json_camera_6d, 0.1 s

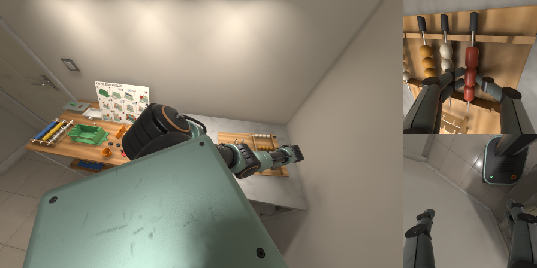R 271 621 386, 2 70 72, -47 -63 63, 126, tips 0 -75 146, 12 74 147, -12 74 147. L 427 168 841, 2 32 95, -6 95 -32, 17, tips 0 19 145, 12 -16 147, -12 -16 147. Base. Head 66 52. Camera 1659, 0 -61 -79
{"right": {"position": [0.271, 0.621, 0.386], "rotation": [-0.884, 0.348, -0.312, -0.466, -0.626, 0.625], "gripper": 0.126, "thumb": [0.000, -0.075, 0.146], "index": [0.012, 0.074, 0.147], "middle": [-0.012, 0.074, 0.147]}, "left": {"position": [0.427, 0.168, 0.841], "rotation": [0.998, 0.049, -0.036, -0.058, 0.946, -0.320], "gripper": 0.017, "thumb": [0.000, 0.019, 0.145], "index": [0.012, -0.016, 0.147], "middle": [-0.012, -0.016, 0.147]}, "base": [0.000, 0.000, 0.000], "head": [1.149, 0.916]}

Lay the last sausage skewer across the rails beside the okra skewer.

{"right": {"position": [0.271, 0.621, 0.386], "rotation": [-0.884, 0.348, -0.311, -0.466, -0.625, 0.626], "gripper": 0.126, "thumb": [0.000, -0.075, 0.146], "index": [0.012, 0.074, 0.147], "middle": [-0.012, 0.074, 0.147]}, "left": {"position": [0.427, 0.166, 0.838], "rotation": [0.998, 0.049, -0.036, -0.058, 0.946, -0.320], "gripper": 0.002, "thumb": [0.000, 0.007, 0.142], "index": [0.012, -0.007, 0.144], "middle": [-0.012, -0.008, 0.144]}, "base": [0.000, 0.000, 0.000], "head": [1.146, 0.916]}
